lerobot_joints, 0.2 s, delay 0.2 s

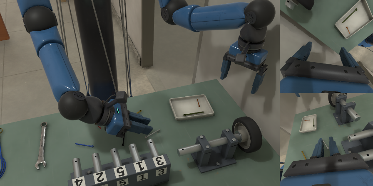R joints -17 27 53 59 -71 91, 560 124 58, -1 85 -53, 100 1 0, 22. L joints 29 18 98 1 -114 98, 479 434 117, 3 0 -100, -80 -60 -2, 94. Torso joints 708. Camera 1067 30 661, -73 11 -68, 16 99 -1
{"right_j1.pos": -17.3, "right_j2.pos": 27.1, "right_j3.pos": 53.3, "right_j4.pos": 59.2, "right_j5.pos": -71.0, "right_j6.pos": 90.5, "right_grip.pos": 23, "left_j1.pos": 29.3, "left_j2.pos": 17.8, "left_j3.pos": 97.6, "left_j4.pos": 1.3, "left_j5.pos": -113.8, "left_j6.pos": 98.5, "left_grip.pos": 100, "t1.pos": 708.2}

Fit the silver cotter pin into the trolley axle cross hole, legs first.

{"right_j1.pos": -17.4, "right_j2.pos": 29.4, "right_j3.pos": 44.1, "right_j4.pos": 61.5, "right_j5.pos": -67.5, "right_j6.pos": 84.2, "right_grip.pos": 23, "left_j1.pos": 29.3, "left_j2.pos": 17.8, "left_j3.pos": 97.5, "left_j4.pos": 1.3, "left_j5.pos": -113.7, "left_j6.pos": 98.5, "left_grip.pos": 100, "t1.pos": 708.1}
